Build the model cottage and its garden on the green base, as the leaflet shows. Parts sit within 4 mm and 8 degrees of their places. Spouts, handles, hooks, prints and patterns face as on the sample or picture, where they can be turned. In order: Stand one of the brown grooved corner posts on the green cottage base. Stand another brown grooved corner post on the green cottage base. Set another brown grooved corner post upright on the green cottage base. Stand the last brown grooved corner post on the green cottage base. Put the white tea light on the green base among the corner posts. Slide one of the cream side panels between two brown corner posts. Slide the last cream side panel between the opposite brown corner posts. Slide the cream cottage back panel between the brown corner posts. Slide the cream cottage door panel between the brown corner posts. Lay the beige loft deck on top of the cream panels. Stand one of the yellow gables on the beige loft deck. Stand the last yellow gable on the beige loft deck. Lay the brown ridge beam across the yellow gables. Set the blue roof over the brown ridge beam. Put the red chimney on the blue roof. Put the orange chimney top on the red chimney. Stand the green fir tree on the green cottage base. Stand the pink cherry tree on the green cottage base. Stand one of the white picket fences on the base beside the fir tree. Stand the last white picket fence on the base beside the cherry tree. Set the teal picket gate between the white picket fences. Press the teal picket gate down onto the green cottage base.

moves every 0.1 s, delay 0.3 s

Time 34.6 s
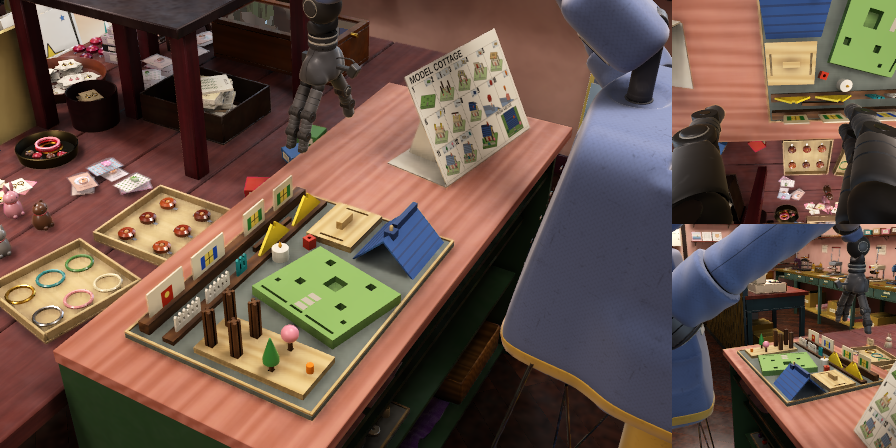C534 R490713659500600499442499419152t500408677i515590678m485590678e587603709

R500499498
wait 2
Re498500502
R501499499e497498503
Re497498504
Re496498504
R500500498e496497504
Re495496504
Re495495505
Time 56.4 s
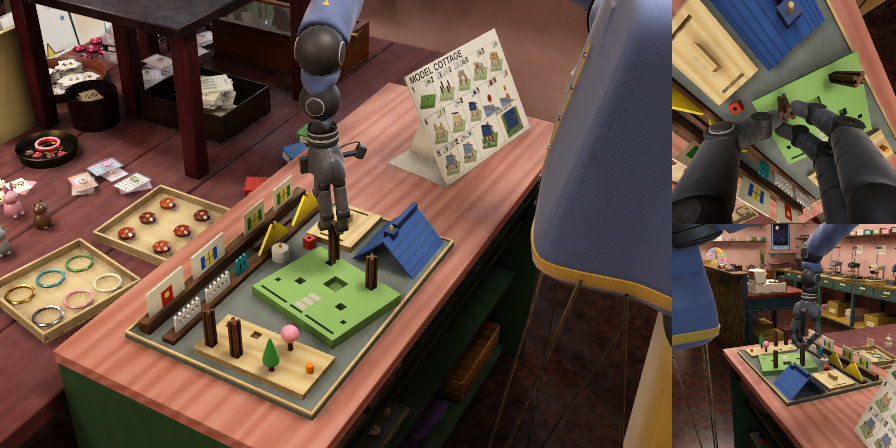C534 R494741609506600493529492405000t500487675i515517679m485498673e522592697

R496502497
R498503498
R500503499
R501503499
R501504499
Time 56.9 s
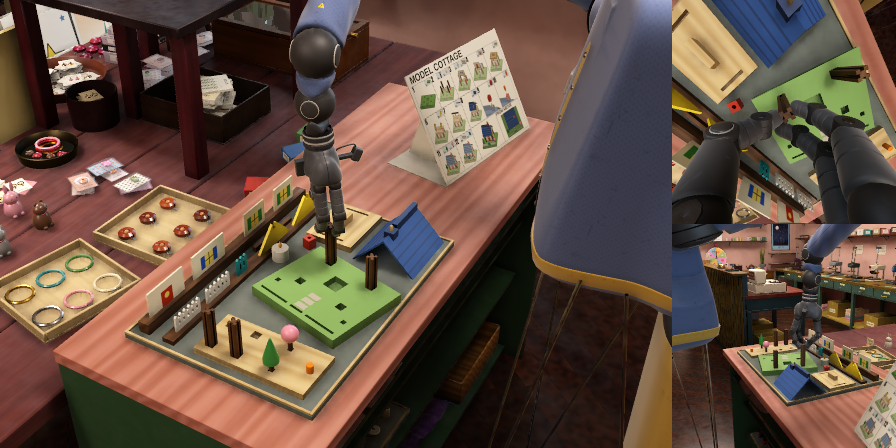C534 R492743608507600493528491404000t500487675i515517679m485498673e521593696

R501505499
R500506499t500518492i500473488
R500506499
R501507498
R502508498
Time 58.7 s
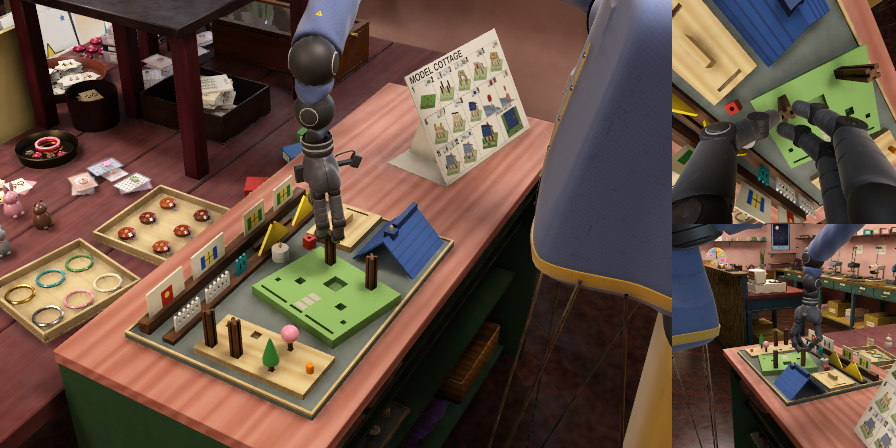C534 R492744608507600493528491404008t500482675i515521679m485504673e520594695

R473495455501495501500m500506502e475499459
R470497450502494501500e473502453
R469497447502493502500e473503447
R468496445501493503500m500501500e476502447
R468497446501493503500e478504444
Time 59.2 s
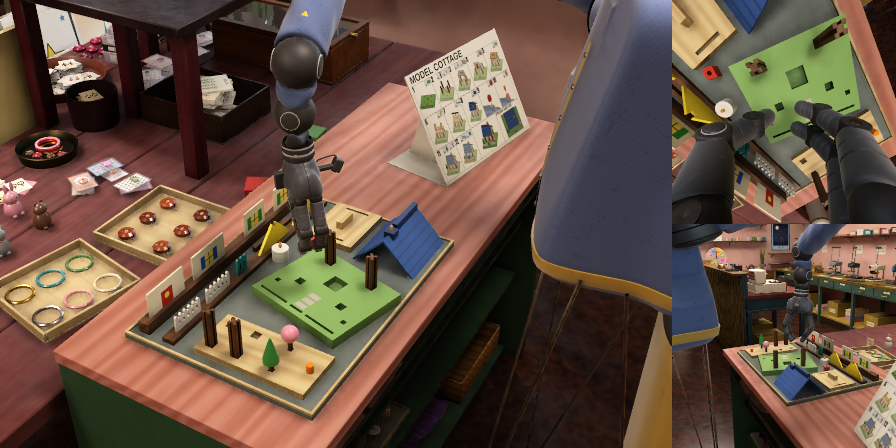C534 R480740588506600495536494407022t500477677i515523678m485521678e509592675

R468497446502493503500e481503445
R469497446501493503500e484504445
R471497451501494503500
R475498458501495502500
R480499466500496502500
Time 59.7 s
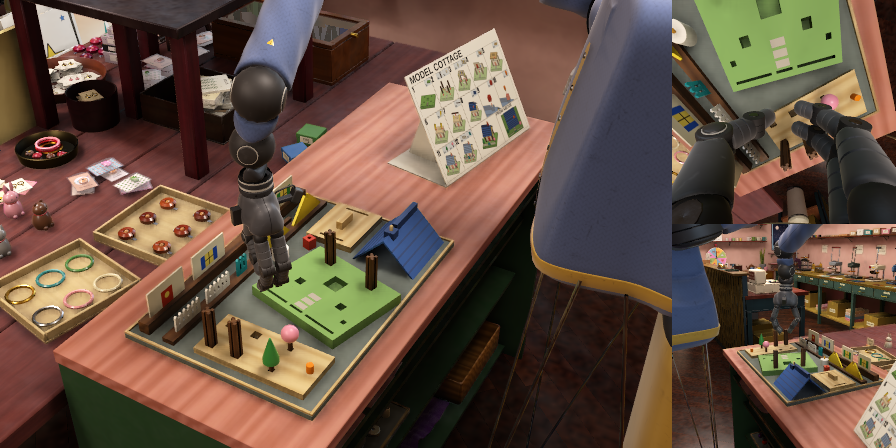C534 R462739559503600499548498412023t500477677i515522678m485522678e498592644

R486501474
R491504484500499501500
R495505491500499501500e498504488
R498503496e499502495
hold
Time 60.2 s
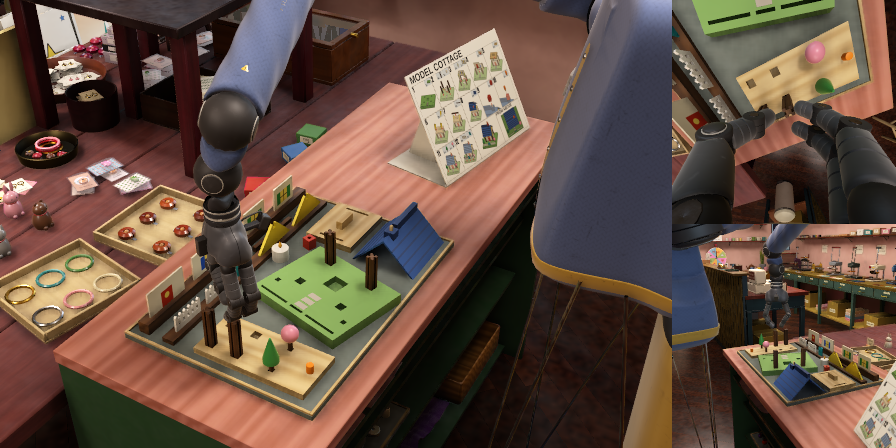C534 R452740542501600500554499416023t500477677i515522678m485522678e494596626

hold
hold
hold
hold
R501499500
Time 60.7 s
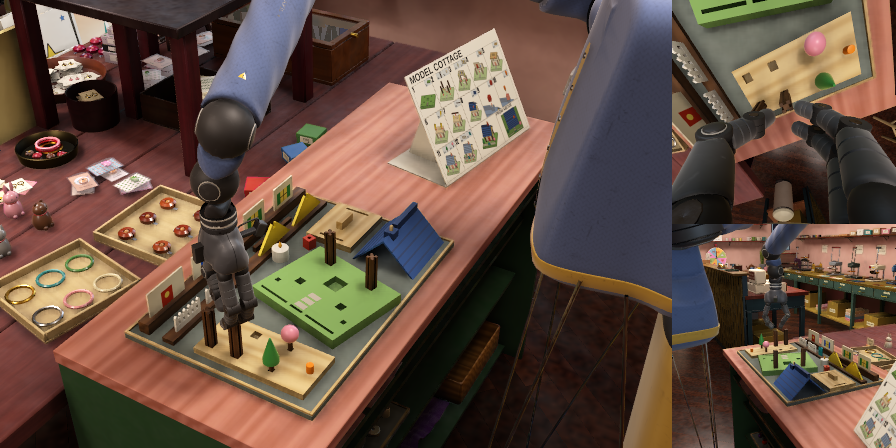C534 R451741541500600500554499416023t500477677i515522678m485522678e494596624

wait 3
R502504499t500502500i500499500m500499500
R503510498t500506498i500496499m500496499
R502512498t500502499i500498500m500499500
R501511499t500499500
R501509499
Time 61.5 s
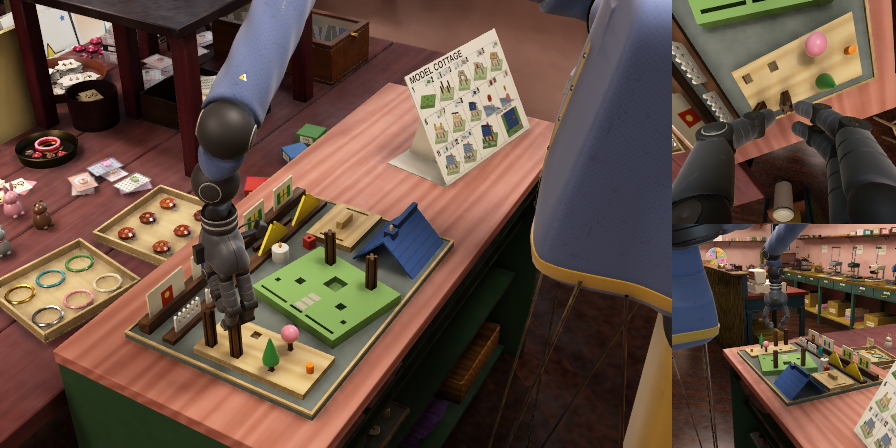C534 R452743541500600500554500416019t500479676i515521678m485521678e493598624

R501506499
hold
hold
R501499500
hold
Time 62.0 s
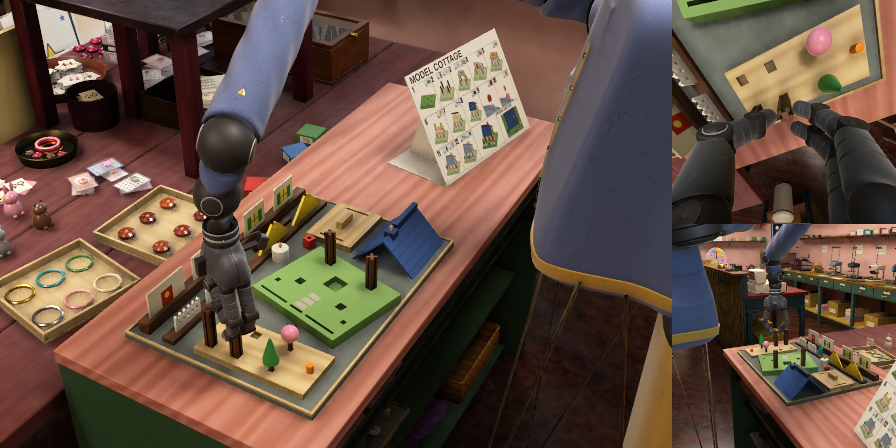C534 R452748540500600500554499416019t500478676i515520678m485520678e493601624

Rt500504500i500496500m500496500
Ri500495500
Rt500504500i500495500m500496500
Rt500504500i500495500m500496500
Rt500499500i500499500m500496500
Rt500499500m500496500
Ri500500499m500495500
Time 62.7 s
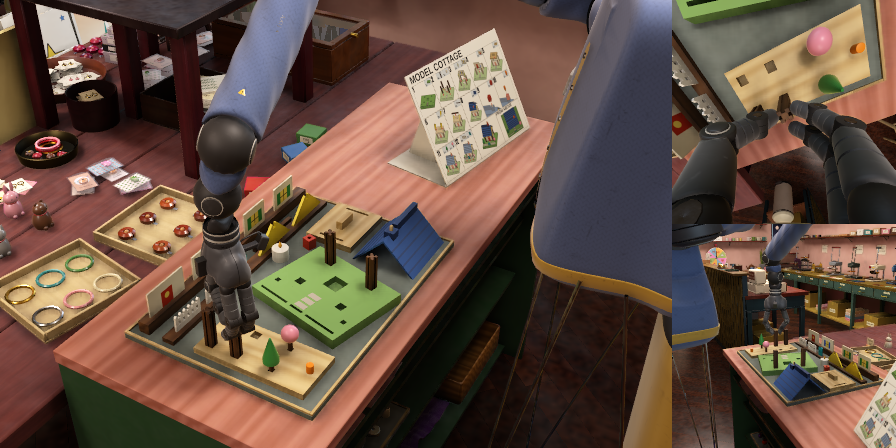C534 R452748540500600500554500416012t500482676i515517678m485516678e493601624

Rm500495500
Rm500495500
Rt500504499i500497499m500498499
Rt500514494i500489496m500492496
Rt500523490i500482493m500486493
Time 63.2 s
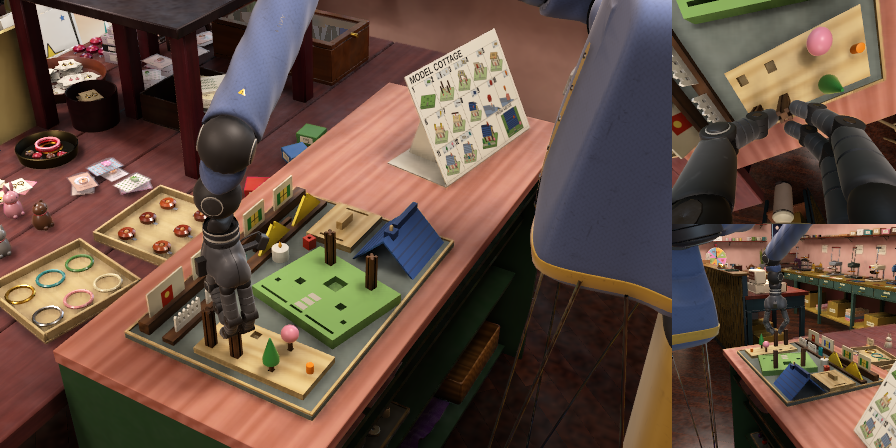C534 R452748541500600500554500416010t500481677i515517678m485510678e493601624

R501497499t500523488i500479491m500484492
R501491499t500521490i500477491
R502485501i500476490m500493497
R509480505500501500500
R519478511500502500500i500475489e505485517
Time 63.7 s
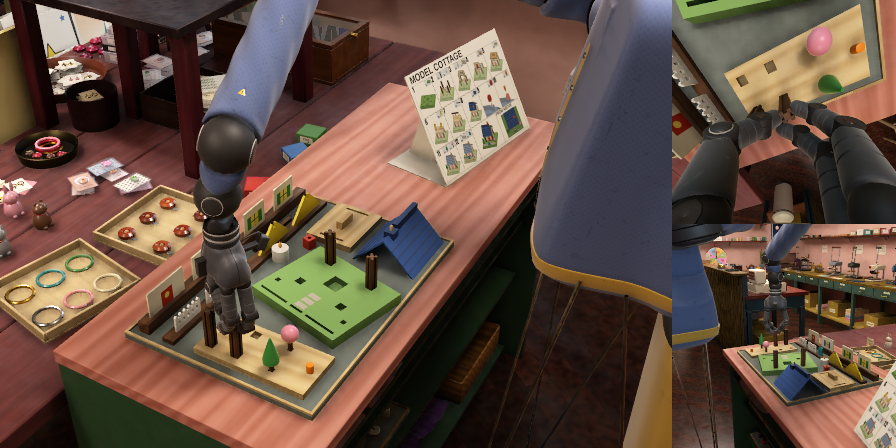C534 R452747540500600500554499416000t500487675i515517678m485497672e493601624

R530485519500504499500e506488527
R538493526499505498500e507493536
R544498530498507498500e508498542
R547499532498508497500e509502544
R549500532499509497500e511502547
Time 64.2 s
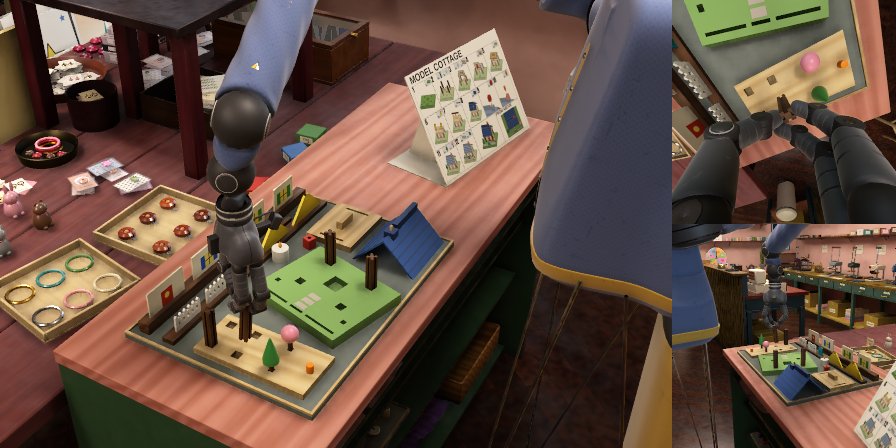C534 R461739547501600499550499413000t500488675i515517678m485497673e496593636

R548500532499509497500e512504544
R544500528499507497500e512504540
R538500524499506498500e511504534
R531502519499504498500t500519491i500474488e509505525
R523503514500503498500
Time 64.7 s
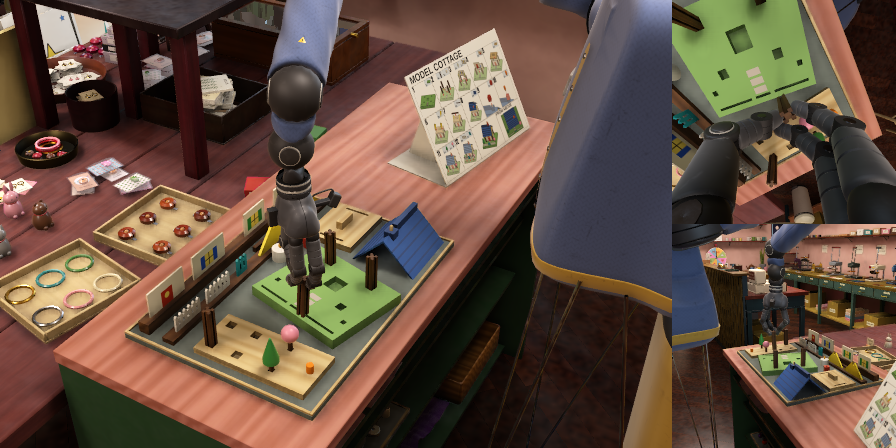C534 R486738565504600495536494407000t500488675i515517678m485497673e502593660

R515505508
R509505504
R504503501
hold
hold
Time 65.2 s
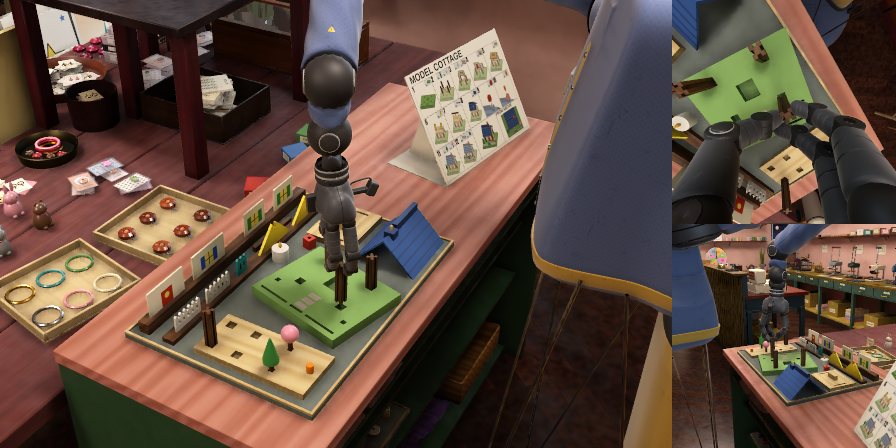C534 R500741574505600494530493405000t500488675i515517678m485497673e505595669

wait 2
R500499498
hold
R500499498
Rt500518492i500473488m500493497
hold
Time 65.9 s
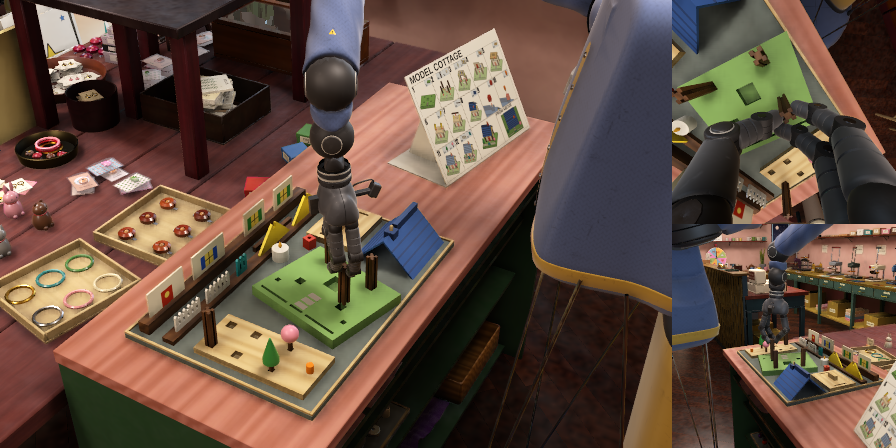C534 R500741574506600494530493405000t500488675i515517678m485497673e505596669

hold
R500500499
R498501498499501499500t500520490i500473487
R496502498499501498500
R496503498499501498500
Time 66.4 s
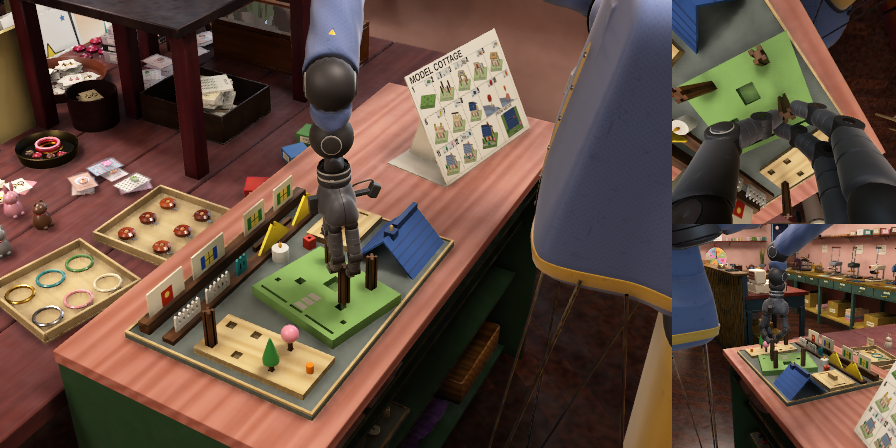C534 R500741574506600494530493405000t500487675i515516678m485496673e505596669

R499504498
R500504499
R501504499
R501504499
R501506499
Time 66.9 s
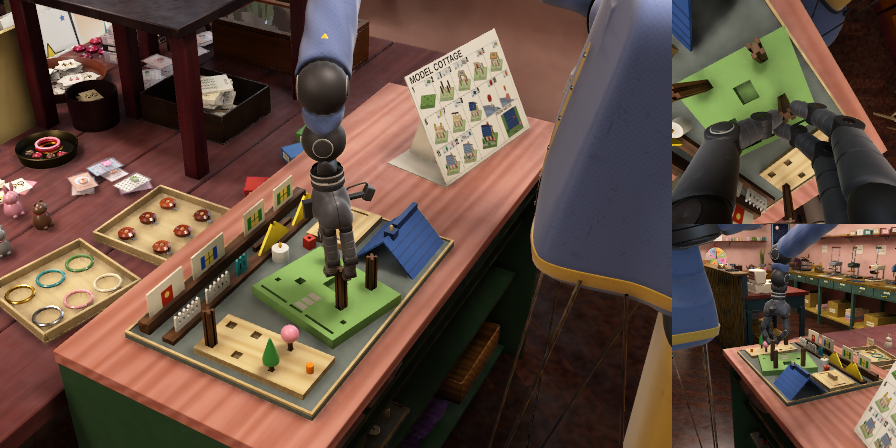C534 R498743573508599492528490405000t500487675i515516678m485496673e505599670

R501508499
R501499499t500519491
Rt500522488i500477491
hold
hold
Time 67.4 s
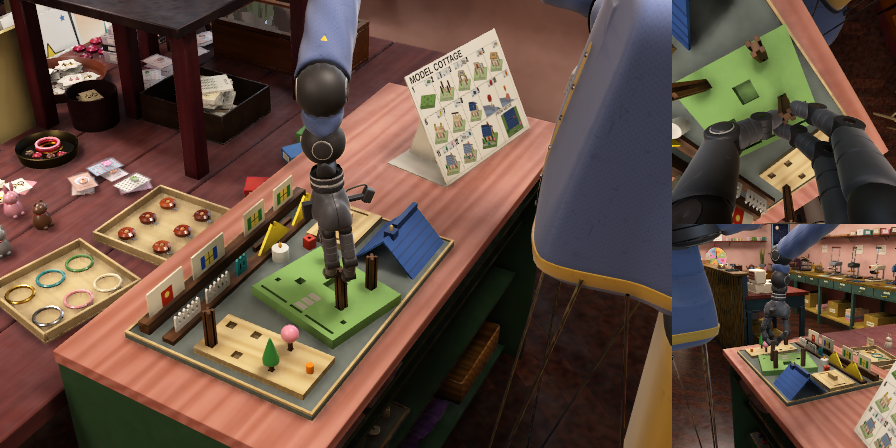C534 R498744574508599492528490405000t500487675i515516678m485496673e505599670

hold
R501499499
R502498499
R503495500500500501500
R504493501
